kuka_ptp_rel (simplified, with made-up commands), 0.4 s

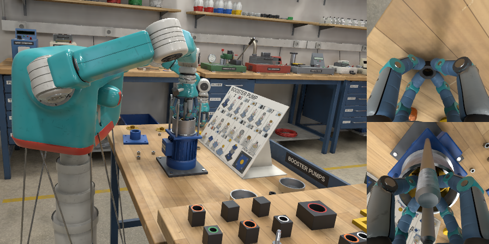R joints 116 22 -89 89 114 -76 -28, 391 48 195, 0 0 -100, -40 92 0, 31, tips 0 -23 123, 22 0 123, 0 22 123, -23 0 123. L joints 76 82 -105 70 -67 59 20, 454 598 13, -1 1 -100, 92 40 -1, 15, tips 0 14 122, 14 0 122, 0 -14 122, -14 0 122. Torso joints 350. Base. Camera 442 -1094 498, -4 96 -27, 100 7 7

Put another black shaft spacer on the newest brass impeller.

R: PTP_REL {A1 1.69, A2 0.93, A3 2.16, A4 -1.10, A5 1.82, A6 -2.96, A7 -0.82}
R: GRIP(31.4)
L: PTP_REL {A1 3.41, A2 2.48, A3 -0.21, A4 6.05, A5 -2.67, A6 1.52, A7 4.85}
L: GRIP(0.1)
